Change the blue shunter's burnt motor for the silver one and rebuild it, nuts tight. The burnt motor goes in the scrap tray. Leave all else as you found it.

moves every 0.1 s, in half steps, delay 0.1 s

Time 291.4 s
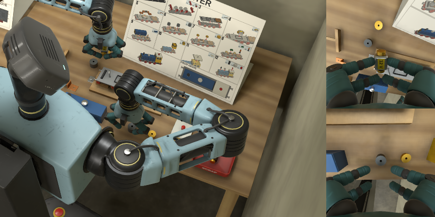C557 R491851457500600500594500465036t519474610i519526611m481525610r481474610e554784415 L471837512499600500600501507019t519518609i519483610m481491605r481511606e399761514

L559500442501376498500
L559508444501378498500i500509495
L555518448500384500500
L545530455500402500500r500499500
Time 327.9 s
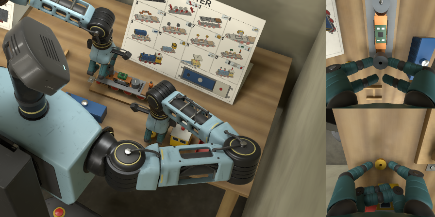C557 R513858455500600500535500594032t519476631i519524631m481481581r481512604e559784397 L469843504500600500464500407020t519518609i519482609m481488606r481511606e397766515

L498522499
L498524499
L498524499
L498518499
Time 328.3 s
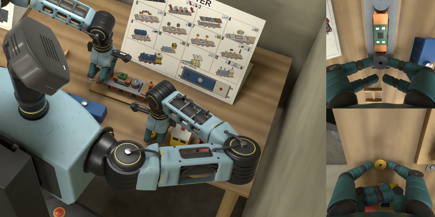C557 R513858455500600500535500594032t519476631i519524631m481481581r481512604e559784397 L469847504500600500464500407020t519518609i519482609m481488606r481511606e397768515

L498514499
hold
hold
hold
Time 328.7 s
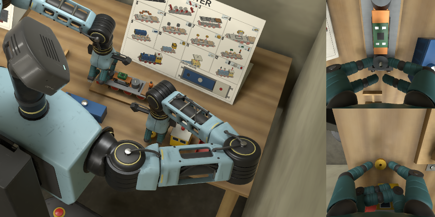C557 R513858455500600500535500594032t519476631i519524631m481481581r481512604e559784397 L469849504500600500464500407020t519518609i519482609m481488606r481511606e398769515

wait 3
Rt500507500i500490500
hold
hold
Rt500503501i500495500
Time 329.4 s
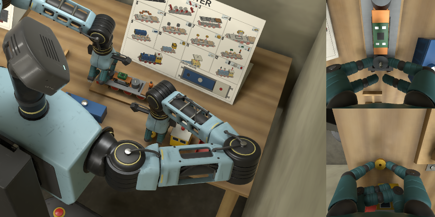C557 R513858455500600500535500594020t519481631i519518631m481481581r481512604e559784397 L469849504500600500464500407020t519518609i519482609m481488606r481511606e398769515

Rt500505500i500492499
Rt500507500i500489498
Rt500508499i500486497
Rt500509498i500484495
Rt500510496i500482493
Rt500510494i500483493
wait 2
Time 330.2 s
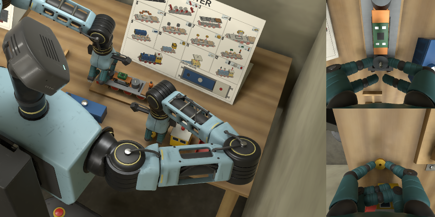C557 R513858455500600500535500594018t519482631i519516633m481481581r481512604e559784397 L469849504500600500464500407020t519518609i519482609m481488606r481511606e398769515

hold
R498486499 Lt500497499i500504498
R498470499500498500500 Lt500499500i500500499
R499452504500488500500 Lt500502500i500498500m500498500r500502500
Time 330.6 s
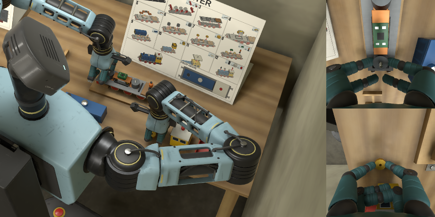C557 R513858455500600500535500594018t519483630i519516633m481481581r481512604e559784397 L469849504500600500464500407020t519518609i519482609m481488606r481511606e398769515

R498440510500472500500 L498498499t500504500i500496500m500495500r500505500
R496438520498440499500e498472521 L498488499t500508501i500493501m500489502r500511502
R492442531498410499500e495472535 L498474499t500508501m500489503r500511503
R487448540498390499500e493474545 L498460499t500504500i500497500r500509503
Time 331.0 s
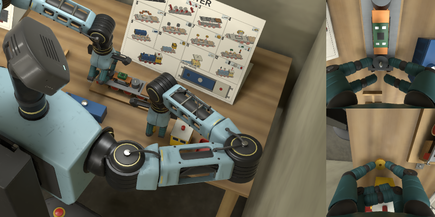C557 R513849457500600500521500598018t519483630i519516633m481481581r481512604e559780397 L469849504500600500464500407028t519522610i519478610m481484606r481516606e397769515

R482454545500380500500e491478550 L497450503m500495502
R477460547500376500500e488482553 L494454528t500499499r500503501
R474464550500374500500e483482554 L491462557
R470468550500374500500e481484559 L487486587
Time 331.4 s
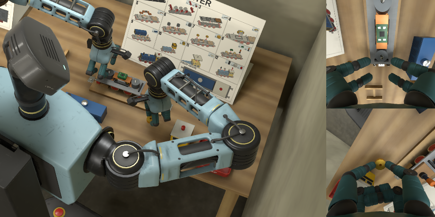C557 R511842463500600499459501591017t519483630i519516633m481481581r481512604e558776404 L469842505501600500464500407035t519526610i519475610m481476609r481524609e396766515

R467470551500374500500e479488558 L484508607
R464472548500374500500e478492556 L481526615
R463474546502372501500e474490556 L482534611
R462476543502372501500e473490554 L484534595
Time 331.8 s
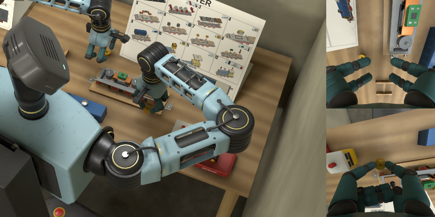C557 R505836473500600499406501534017t519483630i519516633m481481581r481512604e554774416 L467842523500600499464499407034t519525609i519475610m481475609r481525609e393768515

R461478540502374501500e475492548 L488528575
R462480537500374500500e473494547 L490522554
R461482534500374500500e471494547 L494514538
R462484530500374500500 L496510522
